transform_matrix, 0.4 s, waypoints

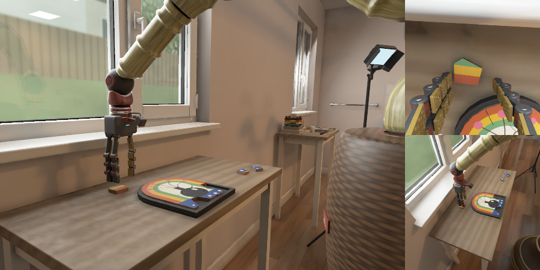R 770 -132 59, -1 0 -100, -18 -98 0, 64. Camera 296 576 289, 29 -95 -13, -96 -30 2
matrix: 0.983 -0.182 -0.007 0.770 -0.182 -0.983 -0.001 -0.132 -0.007 0.002 -1.000 0.059; gripper: 0.064

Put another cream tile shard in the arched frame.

matrix: 0.973 -0.232 0.002 0.783 -0.232 -0.973 0.001 -0.126 0.001 -0.002 -1.000 0.053
